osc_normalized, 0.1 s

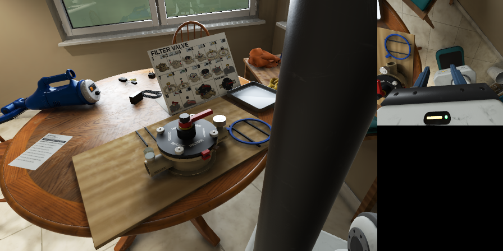R 366 108 291, 1 0 -100, -13 -99 0, 52. Base. Camera -214 145 529, 64 51 -57, 56 -82 -10

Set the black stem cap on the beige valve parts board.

[-0.055, 0.139, -0.019, -0.003, 0.004, -0.024, 0.05, -0.002, 0.000, 0.000]
